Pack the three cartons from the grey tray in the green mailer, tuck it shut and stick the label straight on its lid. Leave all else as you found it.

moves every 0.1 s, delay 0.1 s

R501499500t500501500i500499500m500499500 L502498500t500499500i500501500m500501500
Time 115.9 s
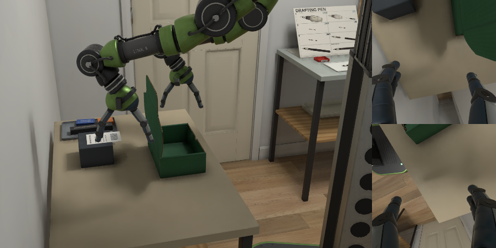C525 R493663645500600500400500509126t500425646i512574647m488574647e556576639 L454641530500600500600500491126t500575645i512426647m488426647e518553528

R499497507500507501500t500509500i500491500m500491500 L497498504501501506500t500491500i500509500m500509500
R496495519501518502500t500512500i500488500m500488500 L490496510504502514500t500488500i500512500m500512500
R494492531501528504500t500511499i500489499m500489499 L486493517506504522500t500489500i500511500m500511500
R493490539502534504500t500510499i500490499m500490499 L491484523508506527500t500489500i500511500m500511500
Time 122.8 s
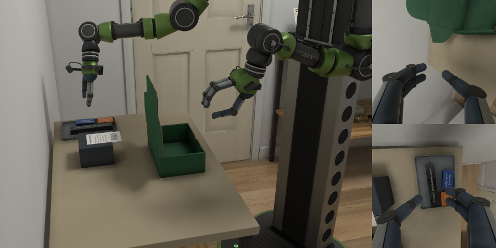C525 R406653632483598509473487595044t500469645i512530646m488530646e495580652 L516621534421557479556582514030t500524645i512477646m488477646e628599574

R502526500e499528500 L502528500e499529500
R501527500e499528500 L502529500e499529500
R501527500e499528500 L501529500e499529500
R501525500e499528500 L501525500e498529499
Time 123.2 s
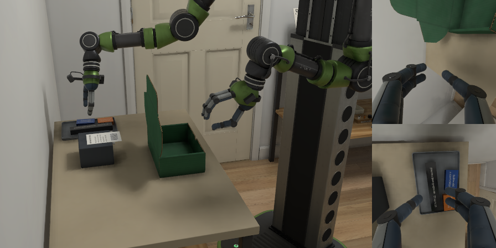C525 R406663632483598509473487595044t500469645i512530646m488530646e495591652 L516631534421557479556582514030t500524645i512477646m488477646e628610574

R501518500e500526500 L501518500e497526499
hold
hold
hold
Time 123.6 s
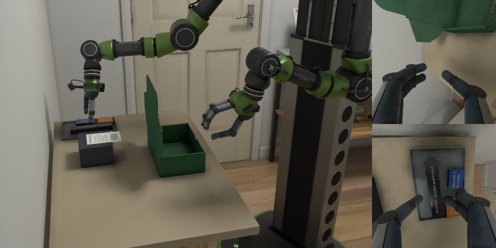C525 R406669632483598509473487595044t500469645i512530646m488530646e496598652 L516637534421557479556582514030t500524645i512477646m488477646e628617574

R502499500
hold
hold
R502511501
R503523502
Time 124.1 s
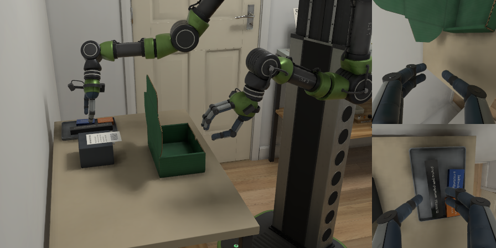C525 R406670632483598509473487595044t500469645i512530646m488530646e496598652 L516637534421557479556582514030t500524645i512477646m488477646e627617574

R503530502
R503529502
R503523502500499501500
R503516501
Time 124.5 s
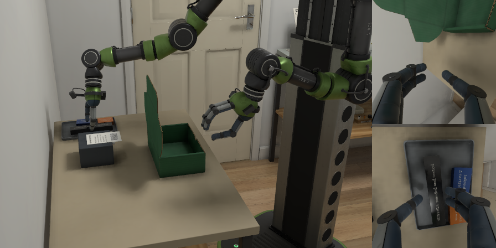C525 R407679632483598509473487595044t500469645i512530646m488530646e494596652 L516637534421557479556582514030t500524645i512477646m488477646e627617574

R502509501
hold
R501501500500500500500
hold
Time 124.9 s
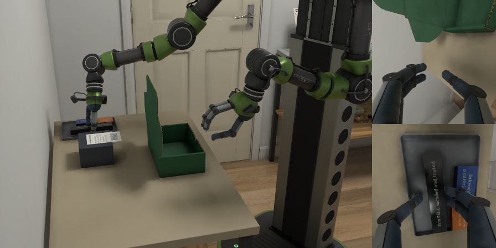C525 R407682633483598509472487595044t500469645i512530646m488530646e493596652 L516637534421557479556582514030t500524645i512477646m488477646e627617574

hold
hold
R501499501t500505500i500495500m500495500
hold
R501499502t500505500
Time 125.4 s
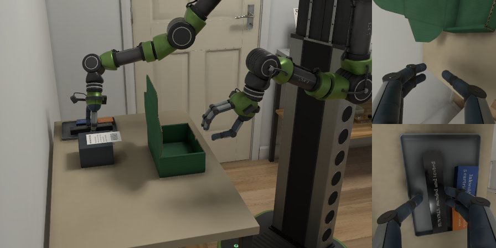C525 R407682633483598509472487595039t500471645i512527646m488527646e493596652 L516637534421557479556582514030t500524645i512477646m488477646e627617574

R500498502t500505500i500496500m500496500
Rt500505500i500496500m500496500
R501498501t500505500i500496500m500496500
Rt500501500i500499500m500499500
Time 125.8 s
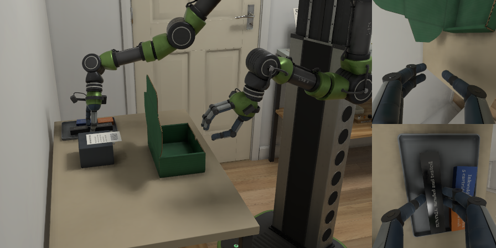C525 R406681633483598509472487595030t500476646i512523647m488523647e492595653 L516637534421557479556582514030t500524645i512477646m488477646e627617574

Rt500504498i500498499m500498499
Rt500507497i500495498m500495498
Rt500509497i500494498m500494498
R501495500t500507498
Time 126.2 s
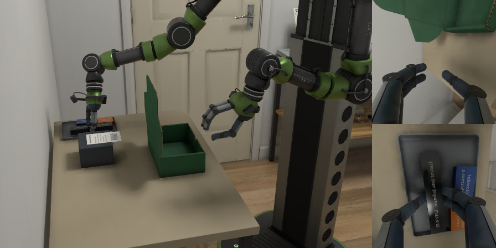C525 R406682633483598509472487595028t500478645i512523646m488523646e493596653 L516637534421557479556582514030t500524645i512477646m488477646e627617574

R501487500t500507498i500494499m500494499
R511481501501497502500
R528478504504491504500
R548479508506484506500
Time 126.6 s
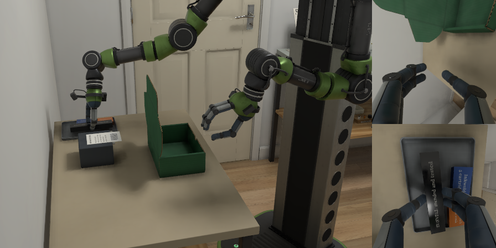C525 R407678634482598509471486595028t500478645i512523646m488523646e494597653 L516637534421557479556582514030t500524645i512477646m488477646e627617574

R562481512507479507500
R569483514507477508500
R572485515507475508500
R572486514507474507500
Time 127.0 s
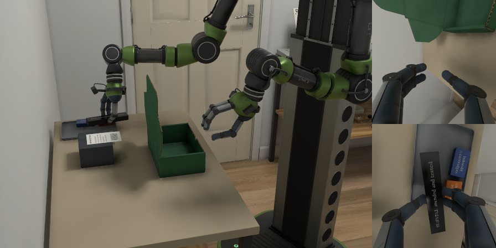C525 R425672637472595510453477585028t500478645i512523646m488523646e515609654 L516637534421557479556582514030t500524645i512477646m488477646e628617574

R573486513506473507500
R573486509505473506500
R573485505505471506500
R572485497504469505500
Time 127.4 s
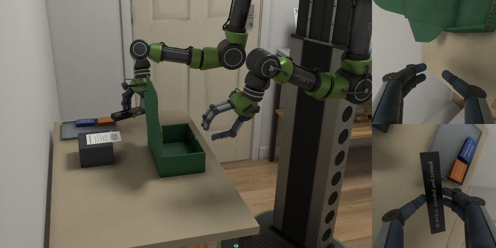C525 R450667641461592506431466564028t500478645i512523646m488523646e546617657 L516637534421557479556582514030t500524645i512477646m488477646e627617574

R570484487504467505500
R563485474503467505500
R555485461502467504500
R543487449501469503500
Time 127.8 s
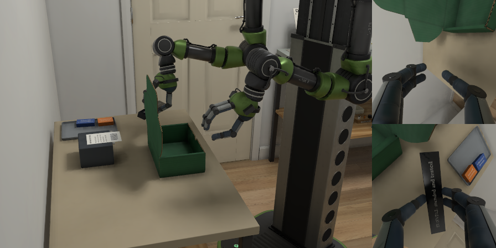C525 R470663635455589494415460535028t500478645i512523646m488523646e564616660 L516637534421557479556582514030t500524645i512477646m488477646e627617574

R533489441500471503500
R523492435500474502500
R516493432500477502500
R511495430500480502500
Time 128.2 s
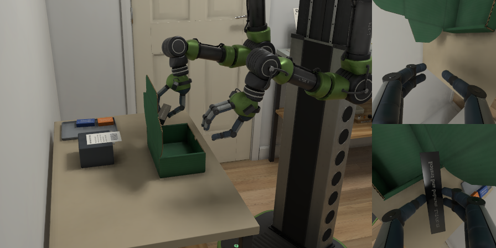C525 R478660618456588483410457511028t500478645i512523646m488523646e566616663 L516637534421557479556582514030t500524645i512477646m488477646e627617574

R509496429499482502500
R509498430499484502500
R509499433499486501500
R511501443499489501500
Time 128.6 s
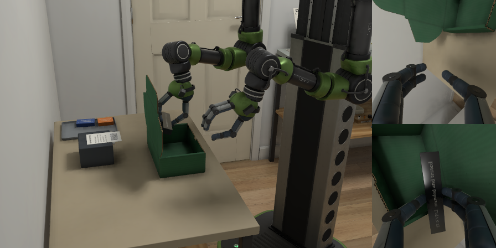C525 R482659593458587474411455492028t500478645i512523646m488523646e555617660 L516637534421557479556582514030t500524645i512477646m488477646e627617574

R512502457
R511503473499496500500
hold
hold
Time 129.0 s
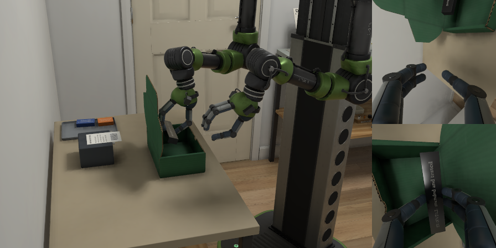C525 R485660582460587471412455487028t500478645i512523646m488523646e552617657 L516637534421557479556582514030t500524645i512477646m488477646e627617574

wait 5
R500500501
hold
hold
hold
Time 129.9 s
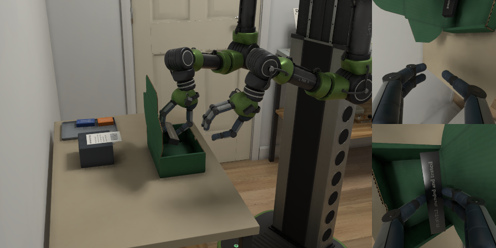C525 R485660582460587471412455487028t500478645i512523646m488523646e551617657 L516637534421557479556582514030t500524645i512477646m488477646e627617574

R498519500503499498500
R496539499506497496500
R497552499508496495500
R500552500508496495500
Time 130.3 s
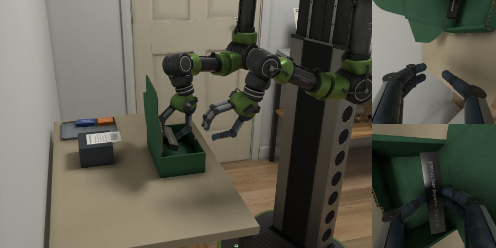C525 R484669581463589474411458483028t500478645i512523646m488523646e549617654 L517637534421557479556582514030t500524645i512477646m488477646e627617574

R503541501505497496500
R504528501503498497500
R503515501
R502506501
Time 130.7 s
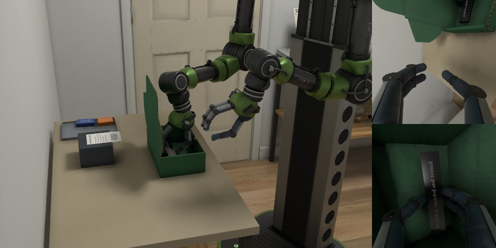C525 R485680581467592477410463478028t500478645i512523646m488523646e547617653 L516637534421557479556582514030t500524645i512477646m488477646e627617574

hold
hold
Rt500505499i500495498m500495498
R501498500t500502500i500498500m500498500
Rt500499500i500501500m500501500
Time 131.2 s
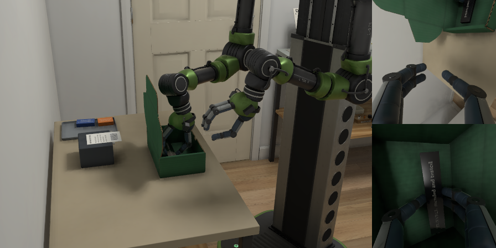C525 R485681582468592477410463478028t500477645i512523646m488523646e547617652 L516637534421557479556582514030t500524645i512477646m488477646e627617574

R501495501t500498499i500503500m500503500
R500482507499504500500t500497500i500504500m500504500
R498466516498508499500t500496500i500504500m500504500
R496456530496516498500t500488500i500511500m500511500
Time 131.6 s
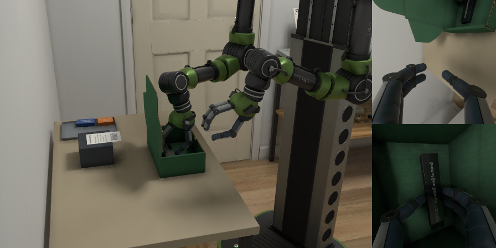C525 R485678582467592478409463480034t500475645i512526647m488526646e547617653 L516637534421557479556582514030t500524645i512477646m488477646e627617574

R495454543495523496500t500489500
R492459555493530495500
R489465562493535495500
R484473566493537494500
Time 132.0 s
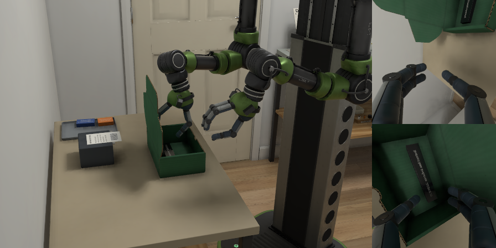C525 R483664595466592480406466505055t500464645i512535646m488535646e552617658 L516637534421557479556582514030t500524645i512477646m488477646e627617574

R479480566493539494500
R471488565494539493500
R464494562495539492500
R455500556496537491500
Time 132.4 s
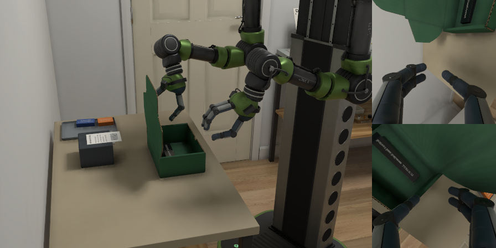C525 R475658616466593487414475545056t500463645i512536646m488536646e559617660 L516637534421557479556582514030t500524645i512477646m488477646e627617574

R449504551497535490500
R443508545498531490500
R439510541498529489500
R436511535499526489500
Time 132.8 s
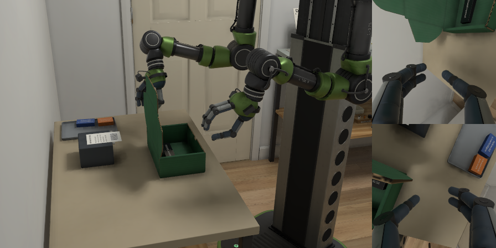C525 R456661633475597496437487577056t500463645i512536646m488536646e544617657 L516637534421557479556582514030t500524645i512477646m488477646e627617574

R434511532499525488500
R433512528499523488500
R433513525500521488500
R436513521500519489500
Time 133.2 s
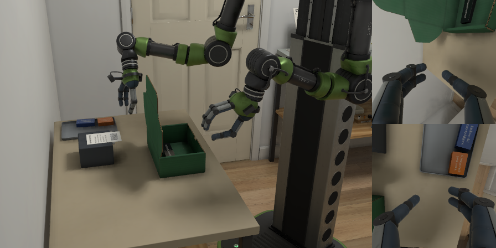C525 R438664642487599499456495589056t500463645i512536646m488536646e527614658 L516637534421557479556582514030t500524645i512477646m488477646e627617574

R441512518500516490500
R455510513500512493500
R469508509500508495500
R484504505
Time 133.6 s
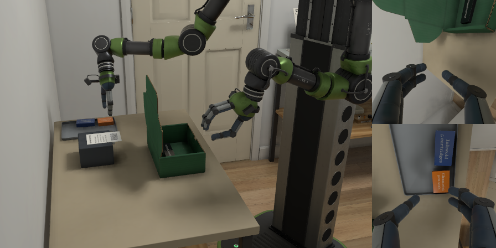C525 R419669648499600501472499596056t500463645i512536646m488536646e501602660 L516637535421557479556582514030t500524645i512477646m488477646e627617574

R493501502500502499500
hold
hold
hold
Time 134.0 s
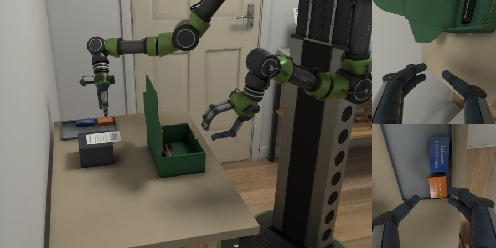C525 R417670648500600501474500597056t500463645i512536646m488536646e498600661 L516637534421557479556582514030t500524645i512477646m488477646e628617574

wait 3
R502499499
hold
hold
R501513503
R501527507499500501500
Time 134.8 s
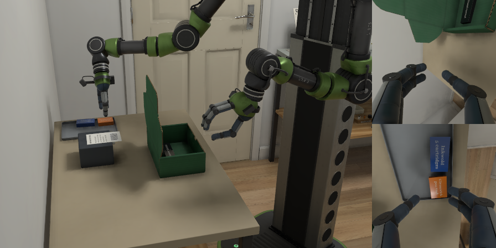C525 R417670648500600501474499597056t500463645i512536646m488536646e498600661 L516637534421557479556582514030t500524645i512477646m488477646e627617574

R501533508
R501528506
R502517500
R502507496
